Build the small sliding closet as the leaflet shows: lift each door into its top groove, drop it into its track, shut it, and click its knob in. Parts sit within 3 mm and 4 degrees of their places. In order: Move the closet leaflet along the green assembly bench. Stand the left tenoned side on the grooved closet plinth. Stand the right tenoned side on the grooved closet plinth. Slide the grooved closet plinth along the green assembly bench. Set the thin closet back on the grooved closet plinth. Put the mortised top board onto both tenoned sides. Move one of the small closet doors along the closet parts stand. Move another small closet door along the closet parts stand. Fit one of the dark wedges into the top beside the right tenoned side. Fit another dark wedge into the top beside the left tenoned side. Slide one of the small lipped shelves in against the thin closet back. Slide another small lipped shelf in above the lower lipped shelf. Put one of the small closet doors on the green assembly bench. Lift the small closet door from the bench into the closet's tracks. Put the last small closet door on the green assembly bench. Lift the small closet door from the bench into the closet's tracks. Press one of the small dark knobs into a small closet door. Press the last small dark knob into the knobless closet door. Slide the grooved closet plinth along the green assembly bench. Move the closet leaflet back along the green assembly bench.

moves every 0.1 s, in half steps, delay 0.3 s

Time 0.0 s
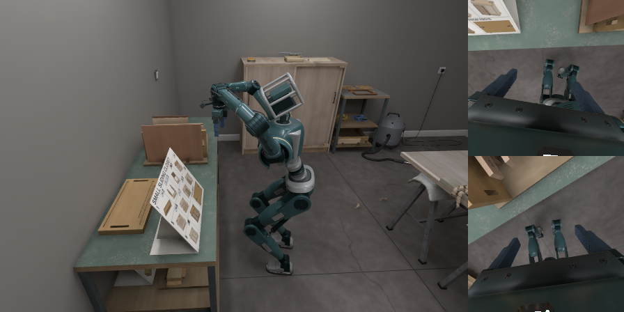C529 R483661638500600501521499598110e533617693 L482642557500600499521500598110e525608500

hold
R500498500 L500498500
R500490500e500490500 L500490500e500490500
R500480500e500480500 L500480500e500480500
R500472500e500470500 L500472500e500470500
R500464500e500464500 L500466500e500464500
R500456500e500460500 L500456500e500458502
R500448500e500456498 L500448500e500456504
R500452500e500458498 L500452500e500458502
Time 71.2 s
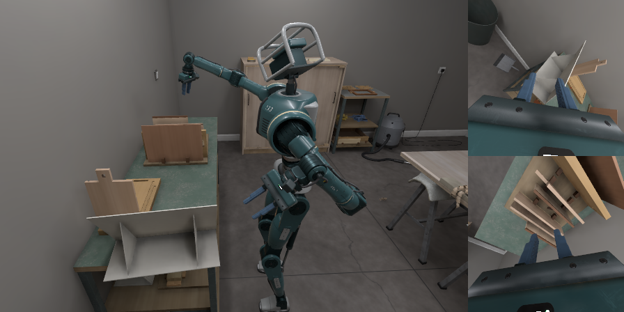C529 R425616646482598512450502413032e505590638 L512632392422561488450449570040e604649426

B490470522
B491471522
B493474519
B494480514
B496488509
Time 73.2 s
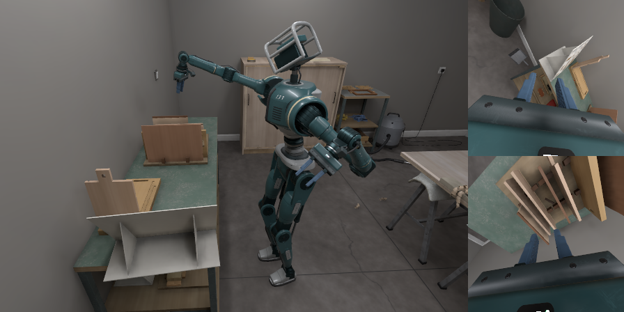C529 R413616656479598507472501404032e493590667 L559631431427561469434450556040e640649485

hold
hold
hold
R509520492502496511494
R520538483505494525500
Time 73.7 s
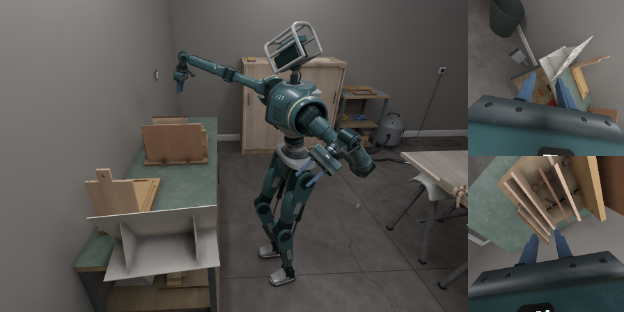C529 R413616655479598507472501404032e493590667 L559632430427561469434449556040e640649485

R528546481505494530500
R532548476505492533500
R533554474503490534500
R535554476503490534500
R536556477505490533500
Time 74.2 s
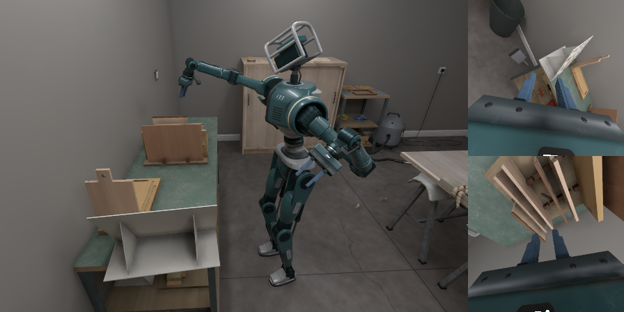C529 R418624652461592509477500403026e500597678 L559632430427561469434449556040e640649485

R537558476505490533500
R540560476506492534500
R543560479506492534500
R546566479505490533500
R548566480505490533500
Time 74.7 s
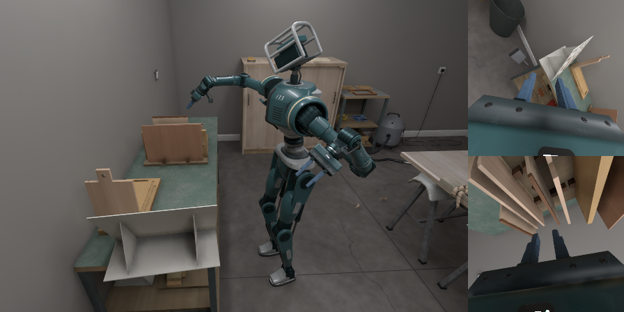C529 R429642644430571508487498401026e520606694 L559632430427561469434449556040e640649485

R550566481504490536500
R551568483504490536500
R548566482505490533500
R544566484505492533500
R535568486503492537500
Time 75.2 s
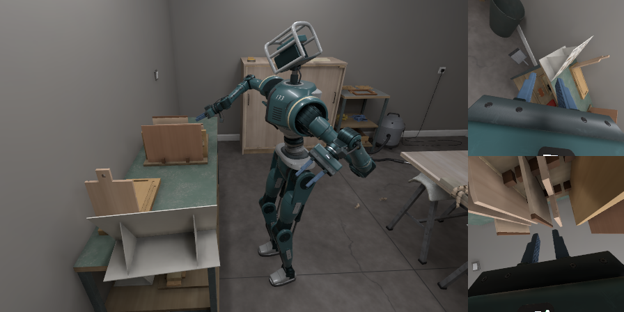C529 R443660639410544502497499400026e529610698 L559632430427561469434449556040e640649485

R525568489503490537500e465548477
R518568490501490536500
R509564492500490534500
R506548495500492524500
R503524497499496511500
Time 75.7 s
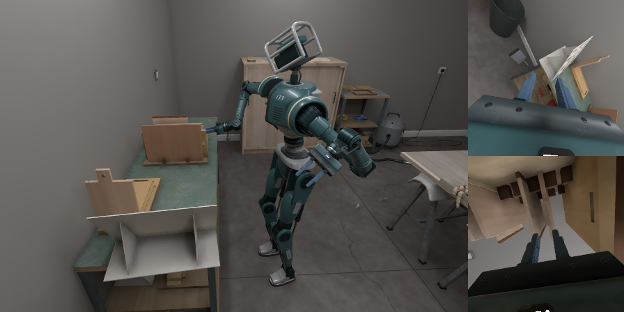C529 R452677636401516496505501400026e524619695 L559632430427561469434449556040e640649485

R502508499
R500502500501500502500
hold
hold
hold
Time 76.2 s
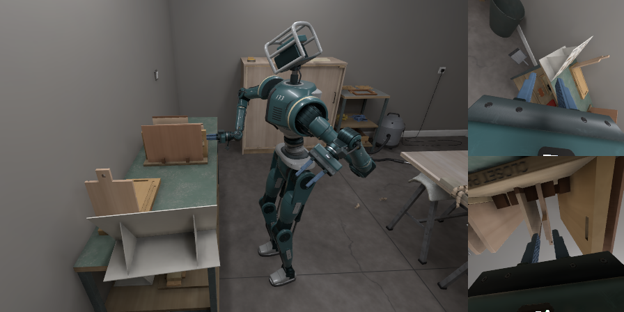C529 R453686634400501491509501400026e519629689 L559632430427561469434449556040e640649485

hold
hold
R499498498
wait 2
R497500500
R479496497498502501500
R459492493
R441494493
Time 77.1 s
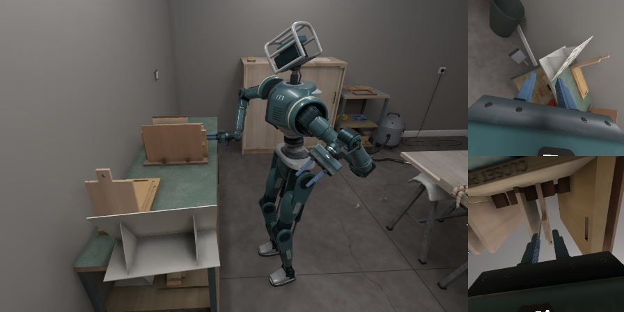C529 R453685634400501491509502400026e519629689 L559632430427561469434449556040e640649485

R432498495
R432500495497500500500
R436500496
R452500496e479500484
R469498498
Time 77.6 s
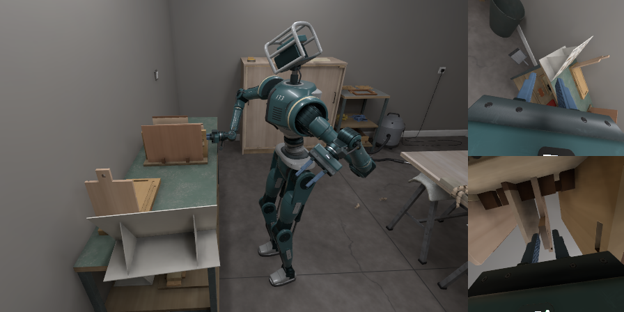C529 R441684633400500492508502400026e515631686 L559632430427561469434449556040e640649485

R483500499
hold
hold
R503500500500500500474
hold
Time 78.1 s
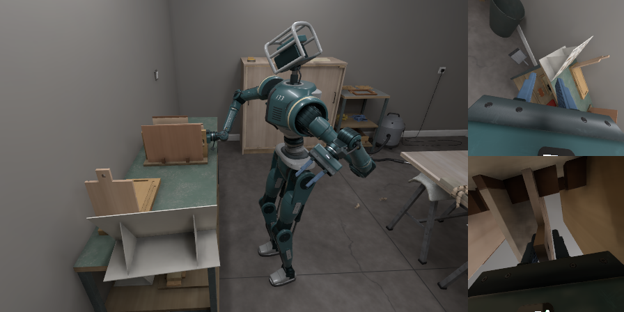C529 R429684632400500492508500400026e511631682 L559632430427561469434449556040e640649485

R500500500
hold
hold
R499500498500500500500
hold
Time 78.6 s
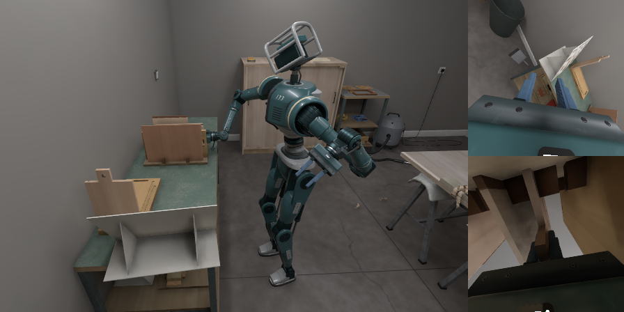C529 R429684632400500492508501400012e511631682 L559632430427561469434449556040e640649485

hold
R504480499501500489500
R508460501500500479500
R511450501500500476500
R510450499500500476500
R506448500502500475500
R504446499502500475500
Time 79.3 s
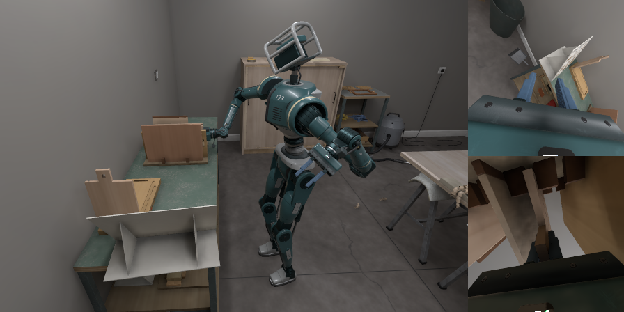C529 R430680632401509492508501400012e513626686 L559632430427561469434450556040e640649485

R500446500501500473500
R497448500501500473500
R492452499500500476500
R489454499500500476500
R486458499502500475500
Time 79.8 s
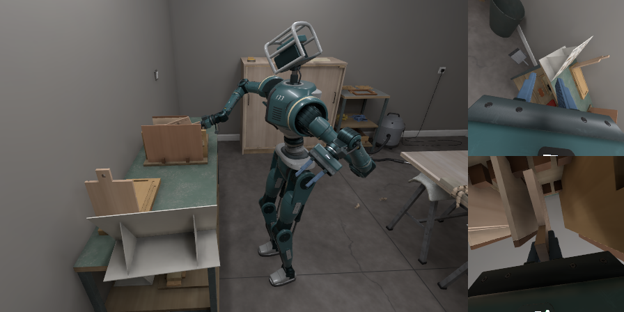C529 R432667632407537493508501400011e520614693 L559632430427561469434450556040e640649485

R485460497501500473500
R480464496501500473500
R479468497502500475500
R477472498502500475500e466478476
R477480498502500472500
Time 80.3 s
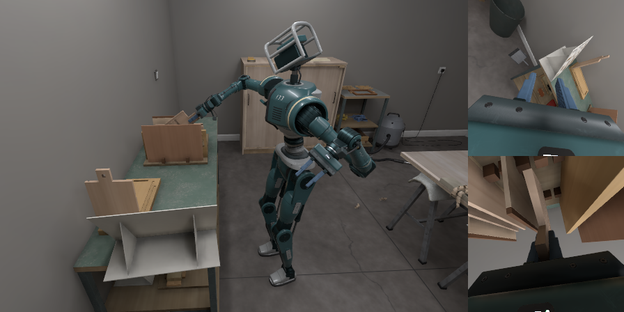C529 R429655632422562494508501400012e518608693 L559632430427561469434450556040e640649485

R476484497501500470500
R479482497501500467500
R490462498501500465500
R499432498502500469500
R509420498502500472500
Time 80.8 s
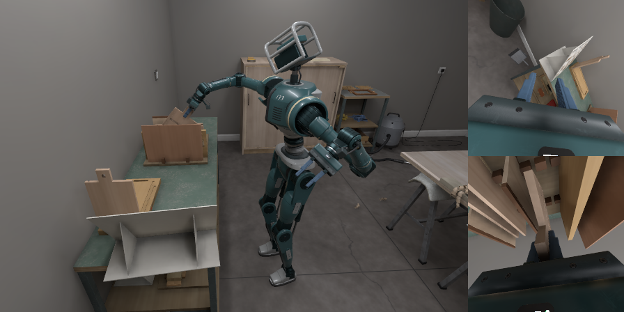C529 R422648631441580496508501400012e508603686 L559632430427561469434450556040e640649485

R510426499502500475500
R504450499501500486500
R502478499502500496500
R502492499500500500500
hold
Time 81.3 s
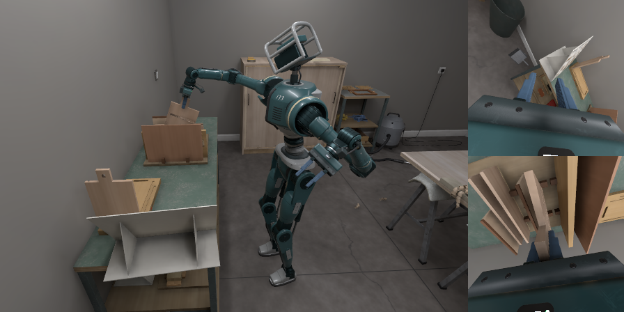C529 R422632631470596498508501400012e498595675 L559632430427561469434449556040e640649485

hold
hold
hold
R501498502
R501500502
hold
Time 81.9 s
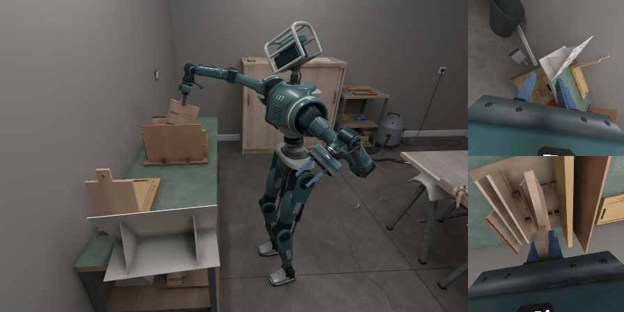C529 R422630631473596499508501400012e497594674 L559632430427561469434450556040e640649485

R500498500
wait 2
R502456499e500478494
R502416499e498460486
R502402499
R502406499
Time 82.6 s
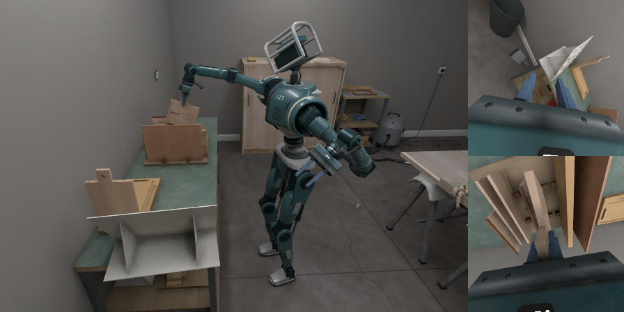C529 R423629631473596499508501400011e497592674 L559632430427561469434450556040e640649485

R500404500
R500404500
R502404499
R502406499
R500410500e499448456
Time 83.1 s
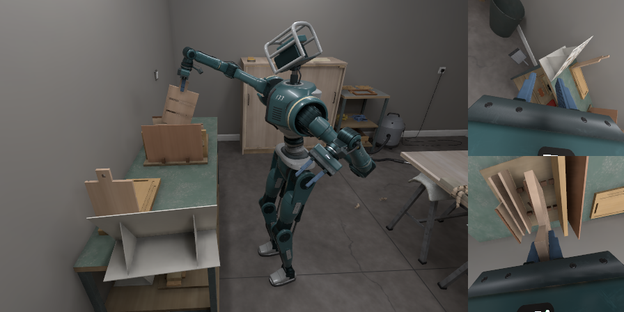C529 R423605631473596499508501400012e496583668 L559632430427561469434450556040e640649485

R500420500e502450456
R502448499e502468469
R499476498e503488485
Re500496494
hold
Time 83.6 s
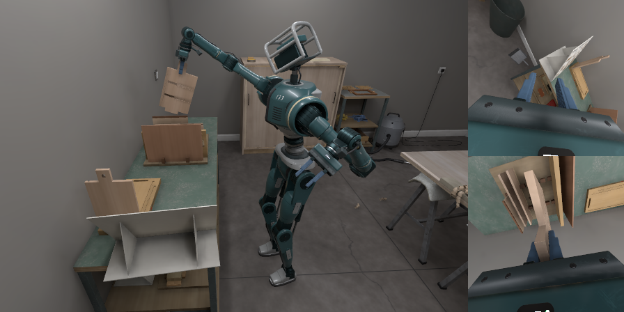C529 R423580631473596499508501400012e495570656 L559632430427561469434450556040e640649485

R500498500
hold
hold
hold
B502503504
B508509515
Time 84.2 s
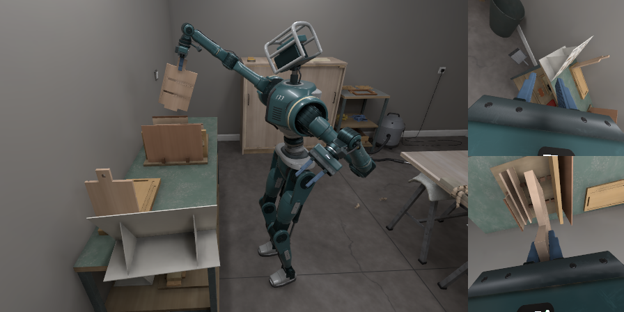C529 R422577631473596499508501400012e495568654 L559632430427561469434450556040e640649485

B515517529
R498498491500498500500 B520524540
B522527544
B520525541
B515519531
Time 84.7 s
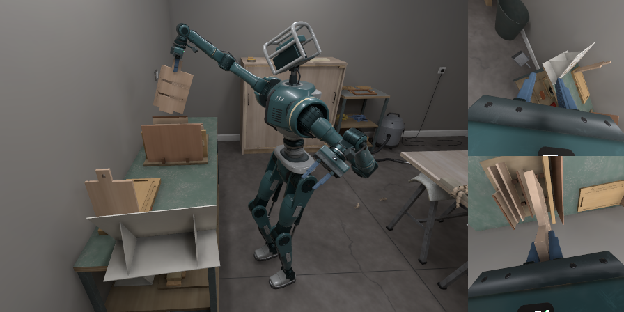C529 R416577616473596497514501401012e489568645 L565631423429561464431450552040e642649483

B508510516
B505505510
B510508519
B520517536
B527524547
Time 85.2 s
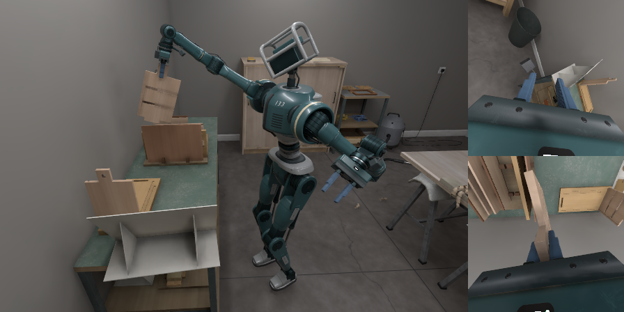C529 R407577583474596494526501403012e474568619 L577632409433561457426449543040e647649478

B529526549
B523521540
B514513524
B507505511
B511506517
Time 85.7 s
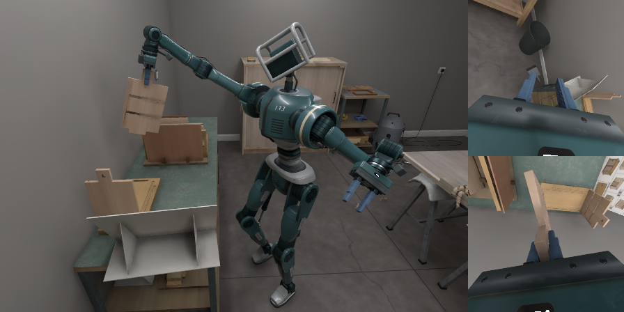C529 R398578542475596490540501408012e461568592 L592632396441561447420449532040e651649475

B522513534
B532520547
B534521550
B528517542
B516510524
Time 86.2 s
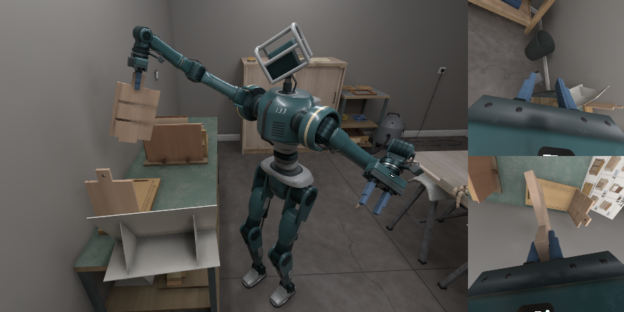C529 R394577519476596487549500413012e452568572 L602631391446560441417450524040e653649474

hold
hold
hold
hold
hold
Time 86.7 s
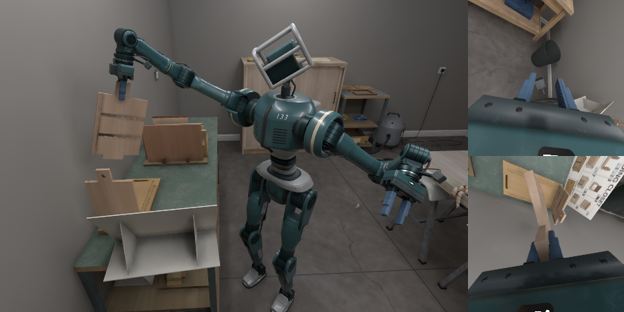C529 R392577489477596485557501418012e443568544 L612632384452561437415449515040e654649471

hold
hold
R487532529498508498500
R474564556497516494500
R466578569497520492500
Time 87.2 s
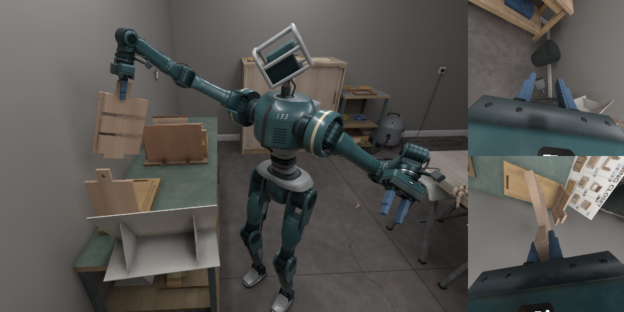C529 R393577489477596485557501418012e444568545 L612632384452561437415450516040e654649472

R472578568499520492500
R479578565503518493500
R486580566507516493500
R488582565510516488500e500532545
R486582566512516486500e503524536
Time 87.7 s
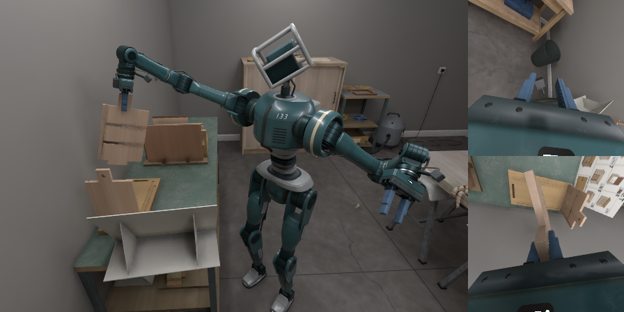C529 R386596504480597487544497410012e439579560 L611632384452561437415450516040e654649472

R479578563510518486500e501530526
R473574562506520487500e494528513
R467574561503524485500e495524505
R462574560501524484500e493522493
R462570558501522484500e493520483
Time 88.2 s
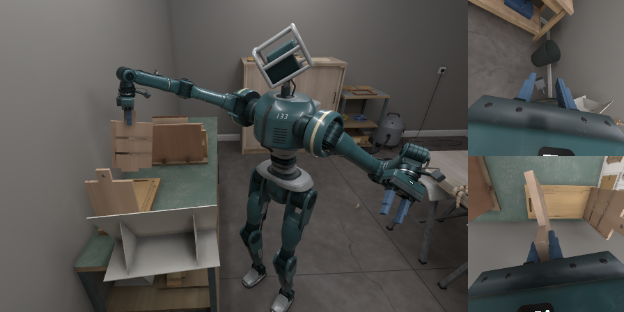C529 R380621524492600498526501404012e438590572 L612632384452561437415450516040e654649472

R467562551503522485500
R480538532503514493500
R490516514502506498500
hold
R500498500
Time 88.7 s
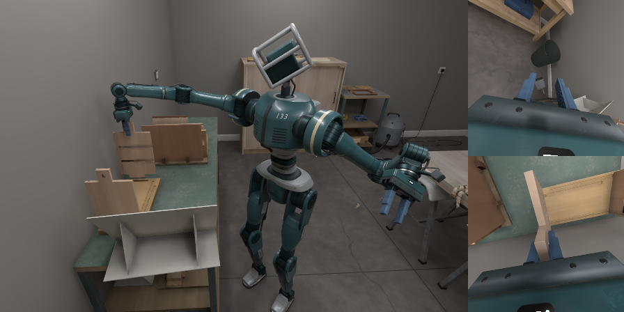C529 R371638537505600500507500400012e436595568 L611632384452561437415450516040e654649472

hold
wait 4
R502496500
hold
hold
hold
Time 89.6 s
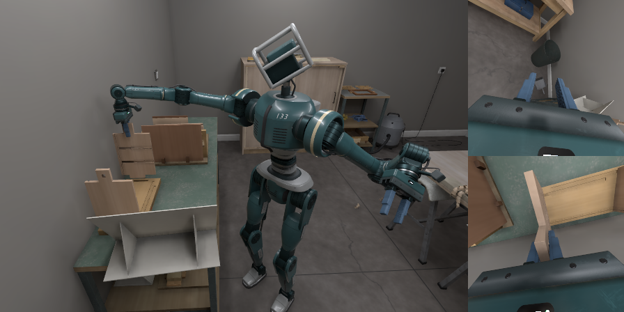C529 R370639538505600500506500400012e436596567 L612632384452561437415450516040e654649472

R505510503
R507522507502500500500
R507524507
R507522505502500498500
R507512503
R502504502
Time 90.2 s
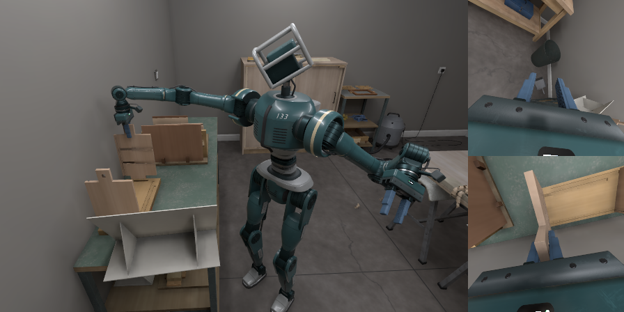C529 R371642539505600501506501400012e436598570 L612632384452561437415450516040e654649472

hold
hold
hold
R500500500
R498502500
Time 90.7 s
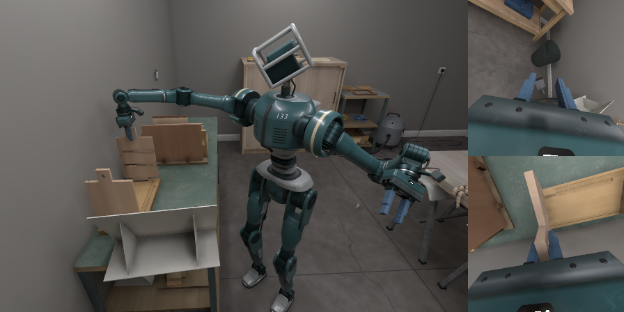C529 R372645540506600502506501400012e437598571 L612632384452561437415450516040e654649472

hold
hold
R500498500
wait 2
R500498500
R498498500
R498502500
R500506500
R500508500
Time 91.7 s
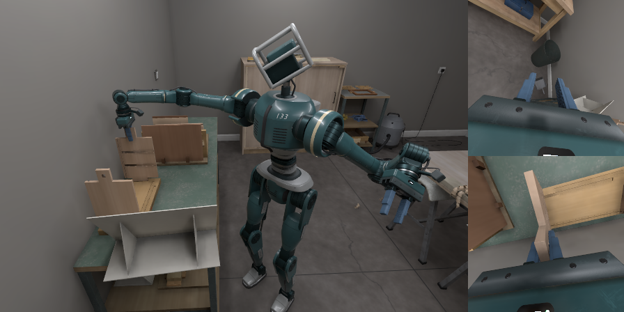C529 R372646540506600502506501400012e436599570 L612632384452561437415450516040e654649472

R500506500
R500504500500500502500
hold
R500498500
hold
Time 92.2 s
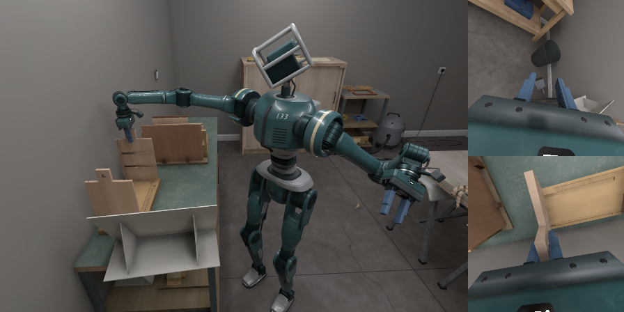C529 R371647540507600502506501400012e436599570 L612632384452561437415450516040e654649472

hold
R500502500
R500506500
R500510500
R500510500
R500510500
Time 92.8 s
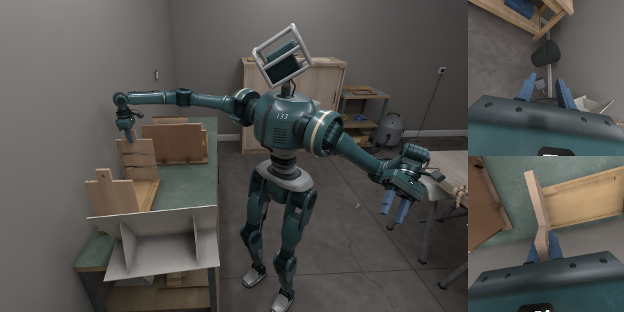C529 R372648540506600502506501400012e436600570 L612632384452561437415450516040e654649472

R500510500500500500510
R500506500500500500509
R500502500
hold
hold
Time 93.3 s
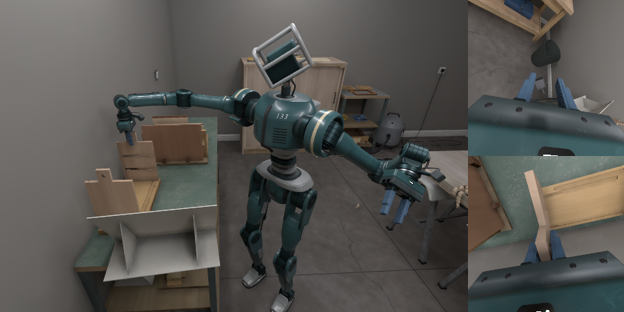C529 R372651540506600501506501400022e436601571 L612632384452561437415449516040e654649472

hold
hold
hold
hold
hold
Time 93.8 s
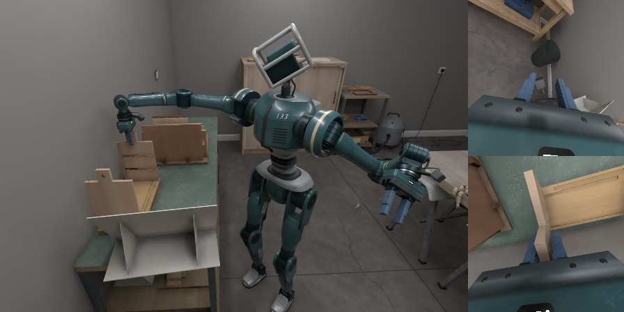C529 R372651540506600502506501400021e436601571 L612632384452561437415449516040e654649472

R498476500500500500511
R498450500
R496424499
R498408498500502502500e500458480
R511416494496504509500e510464521
R530434495491506516500
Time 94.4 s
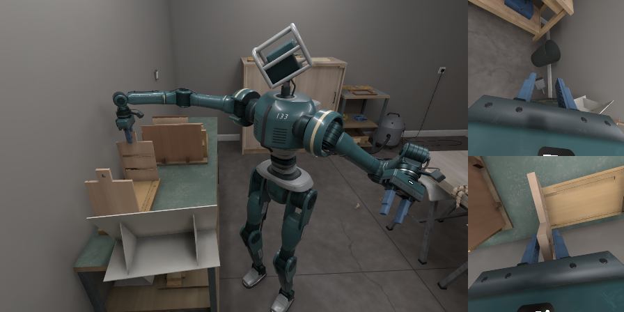C529 R371644540506600502506501400032e436597568 L612632384452561436415450516040e654649472

R544444496490504514500
R552440495495502507500
R553434492503500495500
R551432491510496488500e502466487
R547434491512496486500e507442482
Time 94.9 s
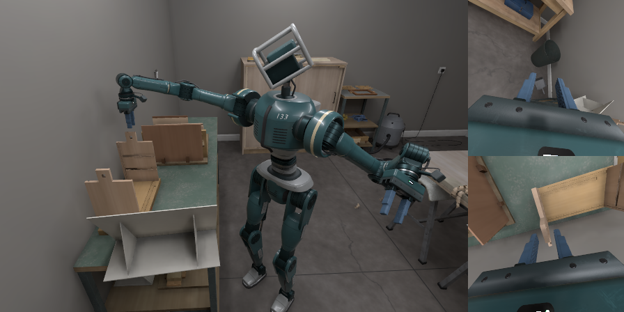C529 R377625539497600496503497400032e440593578 L612632384452561436415449516040e654649472

R542442494512496486500e515422481
R538446497512496488500e523418482
R533452504506498491500e525436493
R522470520496500499500e520474523
R511488528491500504500
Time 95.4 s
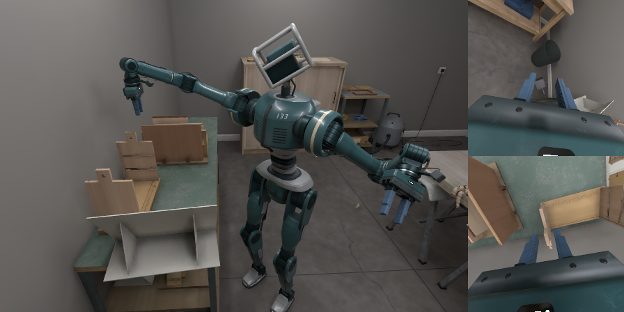C529 R390608537505600504505504400032e442581578 L612632384452561436415450515040e654649472

R506498519492500503500
R501500506
R500500500
hold
hold
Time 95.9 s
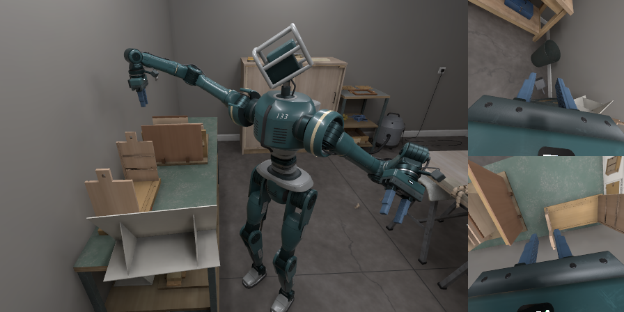C529 R395601541506600502506502400032e447574582 L612631384452561436415450516040e654649472

hold
hold
hold
R500502500
hold
hold
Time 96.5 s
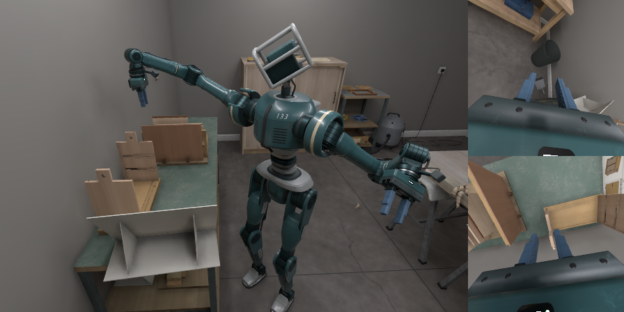C529 R395601541506600502506502400032e447574583 L612632384452561437415449516040e654649472

hold
R500502500 L500502500
R500510500e500508500 L500510500e500510500
R500522500e500522500 L500522500e500522500
R500534500e500534500 L500534500e500534500
R500544500e500542502 L500544500e498542502
R500550500e499546504 L500550500e497546505
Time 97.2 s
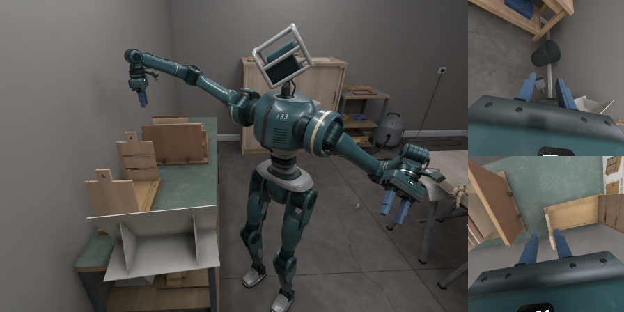C529 R395602541506600502506502400032e447575583 L612633384452561437415450516040e654650472

R500548500e499546504 L500548500e497546505
R500538500e500540500 L500538500e500540500
R500536500e500538498 L500536500e502538498
R500538500e500538500 L500540500e502538500
R500540500e500538500 L500540500e500538500
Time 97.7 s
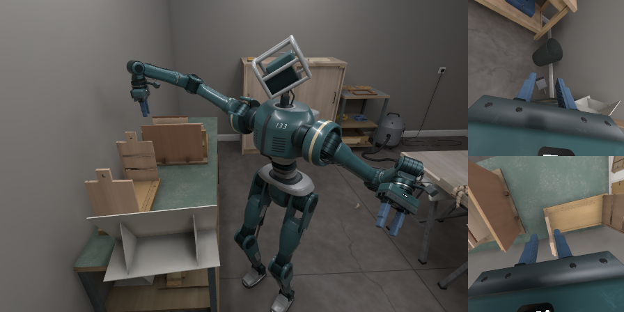C529 R395614541506600502506502400032e447587583 L612645384452561436415449515040e653661473

R500540500e500540500 L500540500e500540500
R500540500e500540500 L500540500e500540500
R500540500e500540500 L500538500e500540498
R500538500e500538500 L500538500e502538498
R500538500e500540500 L500538500e502538500
